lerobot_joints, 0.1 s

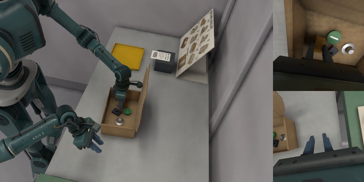R joints 3 49 -22 124 27 -76 41, 430 -281 128, 53 0 -85, -2 -100 -1, 26. L joints 42 8 -57 69 39 -90 45, 482 43 25, 0 -1 -100, -3 -100 1, 24. Torso joints 494. Base. Camera 552 -803 1016, 0 69 -72, 99 9 8
{"right_j1.pos": 3.3, "right_j2.pos": 48.8, "right_j3.pos": -21.5, "right_j4.pos": 124.4, "right_j5.pos": 26.5, "right_j6.pos": -76.0, "right_j7.pos": 41.2, "right_grip.pos": 24, "left_j1.pos": 42.3, "left_j2.pos": 8.0, "left_j3.pos": -57.0, "left_j4.pos": 69.3, "left_j5.pos": 38.6, "left_j6.pos": -89.6, "left_j7.pos": 45.2, "left_grip.pos": 22, "t1.pos": 493.6, "forward.pos": 0.0, "left.pos": 0.0, "turn_left.pos": 0.0}

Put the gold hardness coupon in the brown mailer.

{"right_j1.pos": 3.3, "right_j2.pos": 48.8, "right_j3.pos": -21.5, "right_j4.pos": 124.4, "right_j5.pos": 26.5, "right_j6.pos": -76.0, "right_j7.pos": 41.2, "right_grip.pos": 24, "left_j1.pos": 41.9, "left_j2.pos": 7.7, "left_j3.pos": -57.1, "left_j4.pos": 67.9, "left_j5.pos": 38.2, "left_j6.pos": -88.2, "left_j7.pos": 44.6, "left_grip.pos": 0, "t1.pos": 493.7, "forward.pos": 0.1, "left.pos": 0.0, "turn_left.pos": 0.0}
